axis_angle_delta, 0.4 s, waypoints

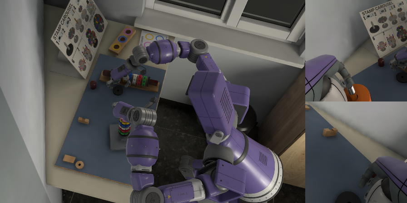R 604 -249 40, -6 13 -99, 91 42 0, 37, tips 15 11 113, 15 83 115, 6 44 74, -10 40 66. L 510 -2 239, -8 -33 -94, -97 22 0, 35, tips 15 -13 113, 15 -82 115, 6 -45 62, -11 -43 56. Base. Camera 390 740 1539, 2 -54 -84, -97 -21 12

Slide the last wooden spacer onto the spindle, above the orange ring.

right position: 0.0 0.0 0.0; gripper: 3.7; thumb: 0.0 0.0 0.0; index: 0.0 0.0 0.1; middle: 0.0 0.0 0.0; ring: 0.0 0.0 0.0
left position: 0.4 1.8 0.1; gripper: 3.6; thumb: 0.1 0.0 -0.3; index: 0.0 0.1 -0.3; middle: 0.0 0.1 1.2; ring: 0.1 0.3 1.0
base: 0.0 0.0 0.0
